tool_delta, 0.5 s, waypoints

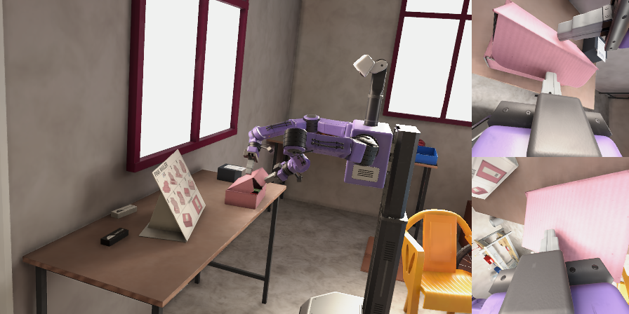R 117 582 2107, -15 84 -53, 22 55 80, 0. L 214 606 2077, -64 61 47, 24 -42 87, 0. Base. Camera 731, 2 23 97, 100 -9 0

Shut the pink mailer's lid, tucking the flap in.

R495506507499499500501 L506493531 B500500500
